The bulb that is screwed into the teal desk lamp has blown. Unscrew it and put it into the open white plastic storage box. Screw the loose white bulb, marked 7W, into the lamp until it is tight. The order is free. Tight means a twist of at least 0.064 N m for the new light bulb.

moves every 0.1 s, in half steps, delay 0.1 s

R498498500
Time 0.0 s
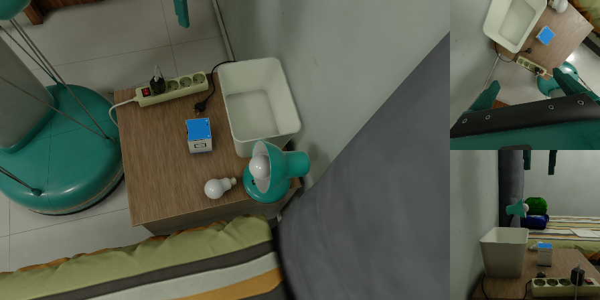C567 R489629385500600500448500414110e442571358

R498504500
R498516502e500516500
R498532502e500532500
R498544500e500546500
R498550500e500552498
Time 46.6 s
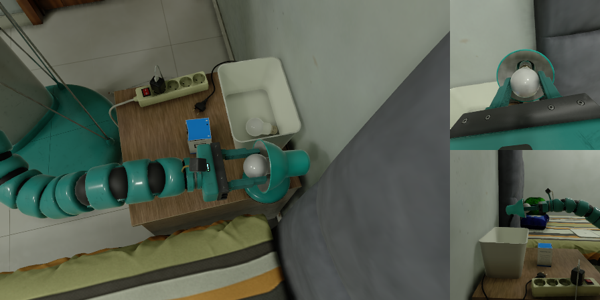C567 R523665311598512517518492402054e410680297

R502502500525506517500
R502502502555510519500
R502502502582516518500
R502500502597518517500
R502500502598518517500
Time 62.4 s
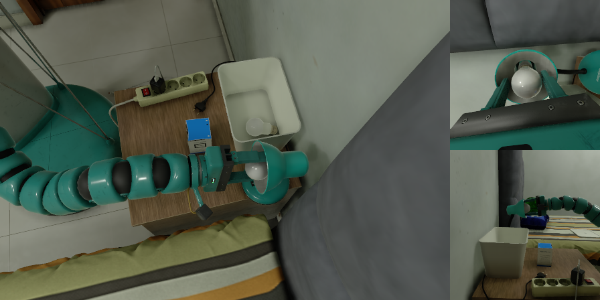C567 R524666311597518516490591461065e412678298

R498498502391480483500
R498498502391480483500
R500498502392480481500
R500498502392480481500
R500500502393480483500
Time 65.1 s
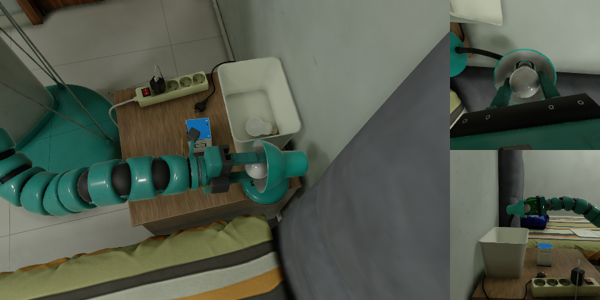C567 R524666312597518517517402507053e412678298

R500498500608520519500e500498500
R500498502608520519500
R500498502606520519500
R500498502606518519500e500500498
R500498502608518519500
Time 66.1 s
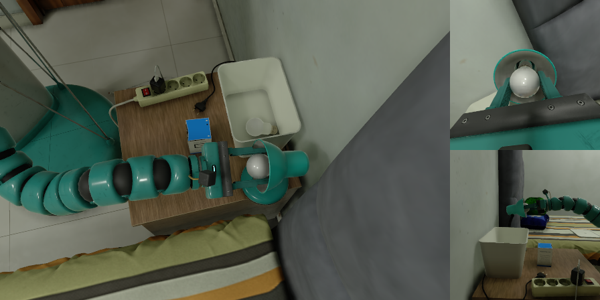C567 R525666311597518517508544411053e412678298

R500498502607520517500
R500498502608520519500
R500498502608518519500
R500498502608518519500e498496500
R500500502608520519500
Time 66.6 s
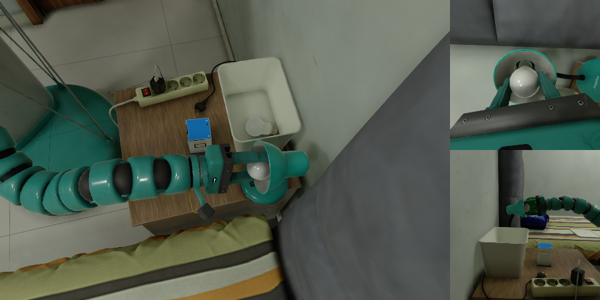C567 R525666311597517517484598490053e412678298

R500500502606520519500
R500500502587516515500
R500500502546508507500
hold
R499500504500500500500
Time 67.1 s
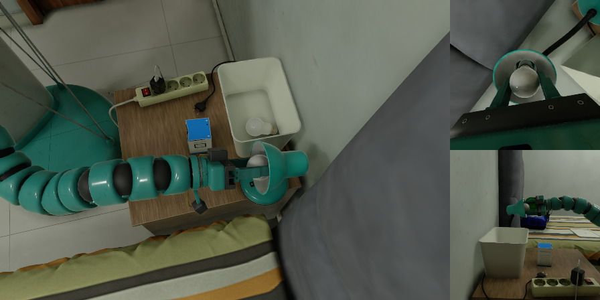C567 R525666311597517517476578558053e412677298

hold
hold
R499500504498500500512
hold
hold
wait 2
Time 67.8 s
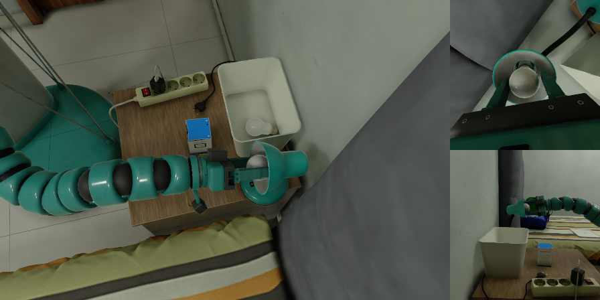C567 R525666311597517516477578558065e412678298

hold
R500498502480496498500
R500498502441490490500
R500498502411484484500
R500500502402482483500
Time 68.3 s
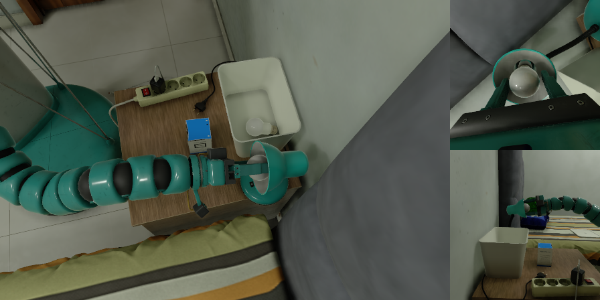C567 R525666312597517516479595523065e412678298

R500498500400482482500
R500498500398482482500
R498498502398480482500
R497500504399480484500
R500500502400482482500
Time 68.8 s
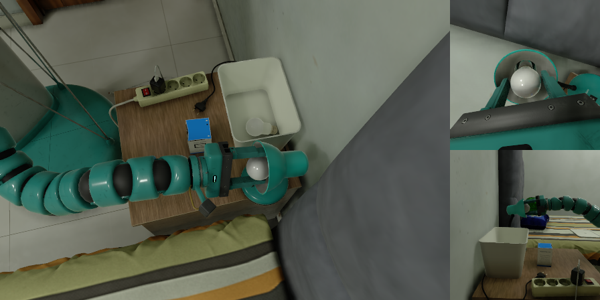C567 R525666312597518517498575434065e412679298

R500498502398482482500e500496500
R500498502398482482500
R500500502400482482500
R500500500400482482500
R500498500398480482500
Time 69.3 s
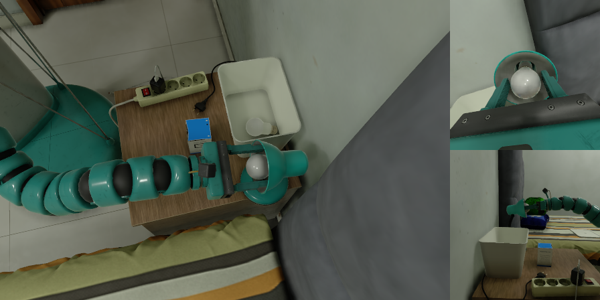C567 R525666312597518517519489402065e412679298

R500500502398480482500
R500500502400482482500
R498498502400482480500
R498498502400480480500
R500498502398480482500
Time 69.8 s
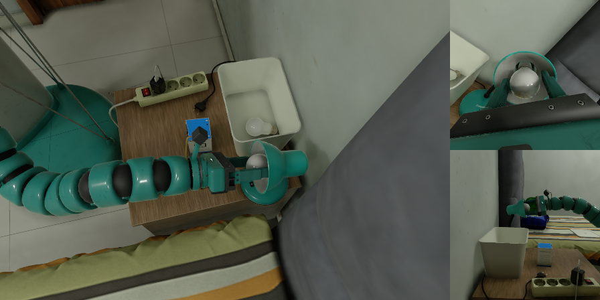C567 R524666311597518518524413456065e412679298

R500498502398482482500
R500498502400482480500
R500500502400480480500
R500500502417484486500
R498498502457492491500e498494498
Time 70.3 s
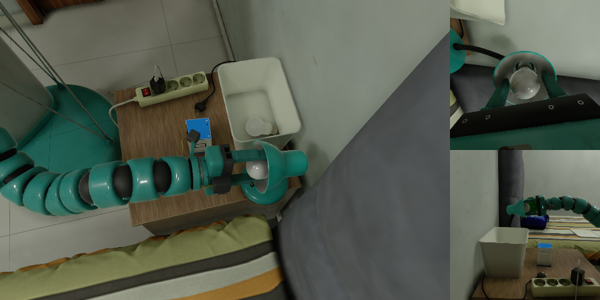C567 R525666312597518518509411544065e413679298

hold
R500498500498500500500
R500498502500500500497
hold
hold
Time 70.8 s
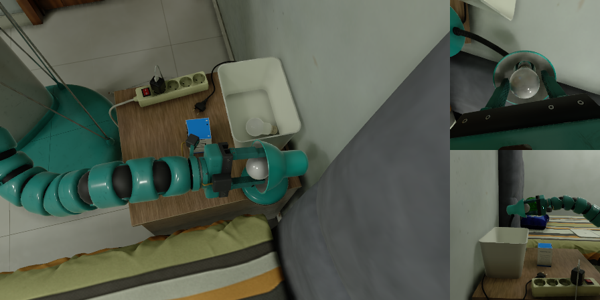C567 R524666311597518518507413549062e412678297

R500498502500500500497
hold
R500498502500500500497
hold
R500498502500500500497
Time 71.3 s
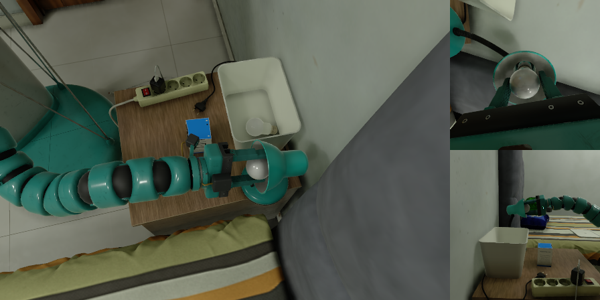C567 R524666312597518519507413549056e412678297

hold
R500498502500500500497
hold
hold
R500498502520504504500
R500498502561512512500
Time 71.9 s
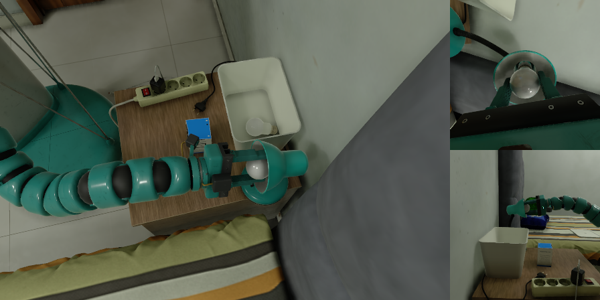C567 R524666311597518519508412547053e412678297

R500498502594518519500
R500498502606520521500
R500498502606520521500
R500498502606520521500
R500498502608520521500e498494500
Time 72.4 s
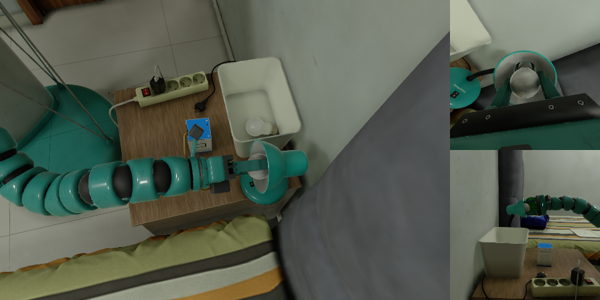C567 R525666312597518518524411461053e413679298

R500498502608520521500
R500498502608520521500
R500498502608520521500
R500498502606518521500e498492500
R500498502606518521500
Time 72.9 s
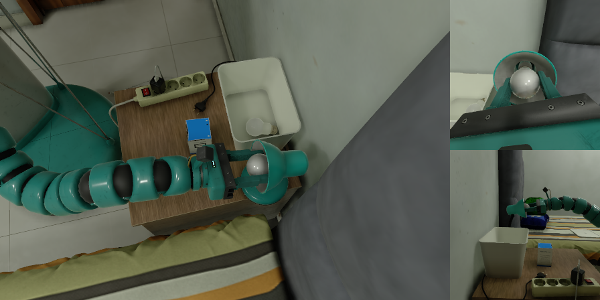C567 R525666311597518518519491402053e412678298

R500498502608520521500
R499498504608520521500
R500498502606520519500
R500498502606520519500
R500498502608520521500
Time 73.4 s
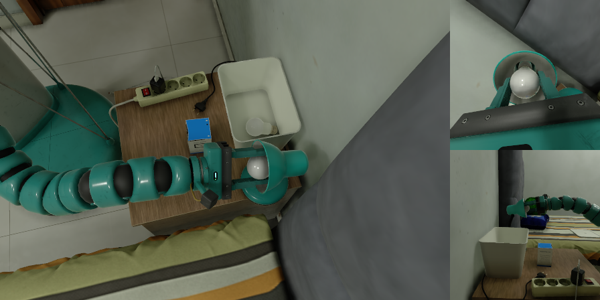C567 R525666311597518518497580440053e412677298

R500498502608520521500e498490498
R500498502606520519500
R499498504606520519500
R499498504586516517500
R500498502545508509500
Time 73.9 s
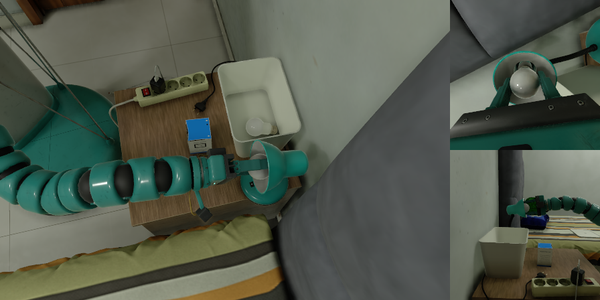C567 R525666311597518518477591535053e412676298

R500498502514502503500
hold
hold
R500500502504500501497
R500500502508502502500
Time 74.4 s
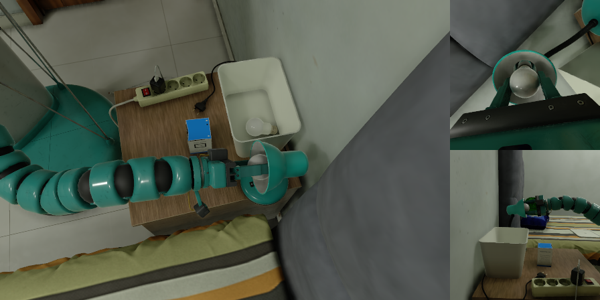C567 R525666311597518518476585546053e412676298

R500500502514502503500
R499498504516502503500
R500500502512502502500
hold
R500500502
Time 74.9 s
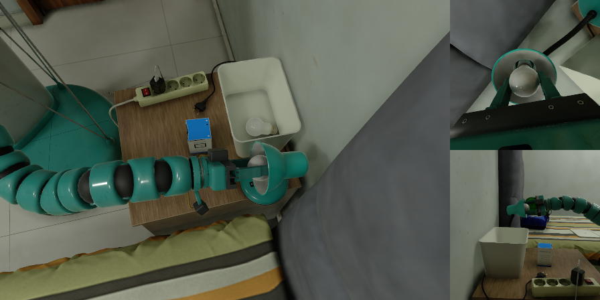C567 R525666311597517518476580554053e411676298

hold
hold
hold
R499500504500500502512
hold
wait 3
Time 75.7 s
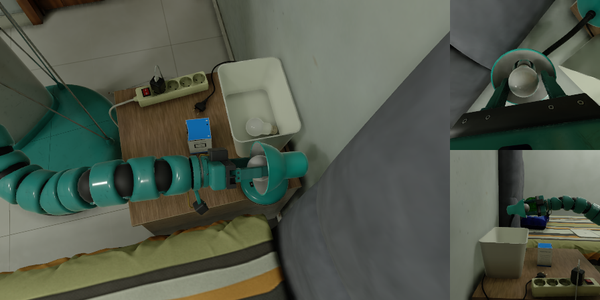C567 R525666312597518518475580554065e411676298

hold
R492496500
R478494498
R462492495500500500504
R453490493
R441490488500500500514
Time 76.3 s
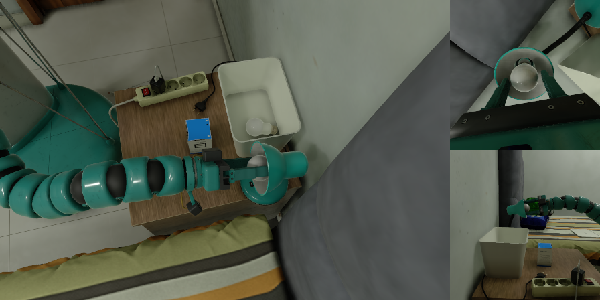C567 R519664311597518518475580555065e405674293

R427484488
R422484484500498500507
R429488488
R442488493500498500504e468540477
R456490493e485550491
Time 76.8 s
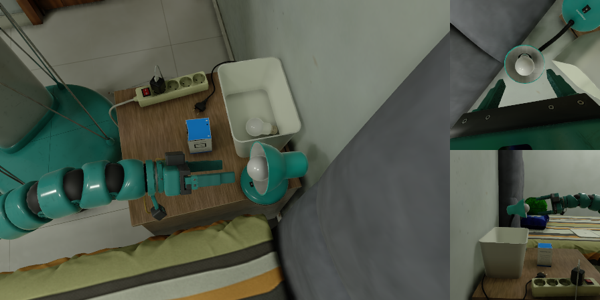C567 R501662307597519517475580554090e389673282

R470484496500498498500e491530494
R486492497e495510495
hold
R500498502
hold
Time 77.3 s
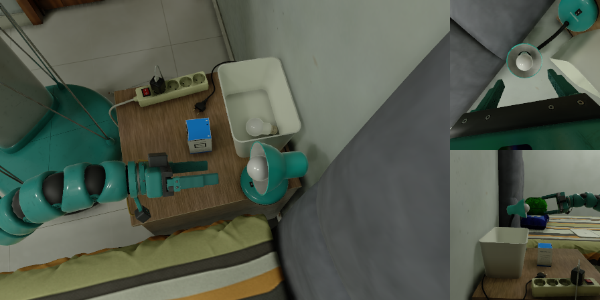C567 R496661306597518518475580554090e388677281

R500498502
hold
hold
hold
hold
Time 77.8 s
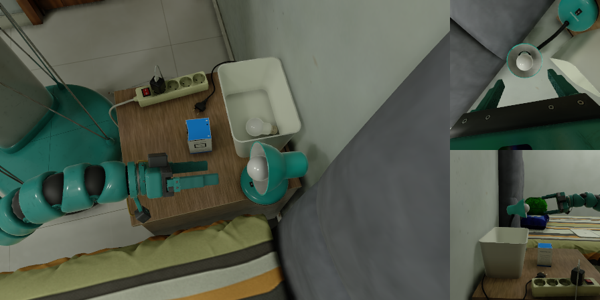C567 R496660306597518518475580555090e388677281

hold
hold
hold
hold
hold
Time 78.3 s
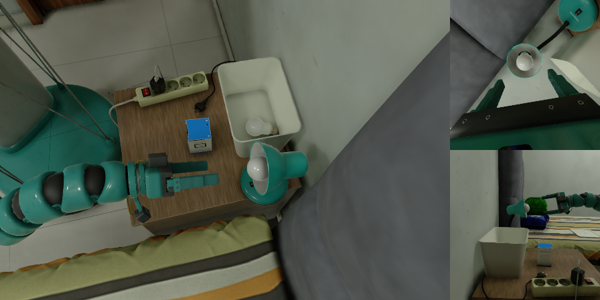C567 R496660306597518518475580555090e388677281

done
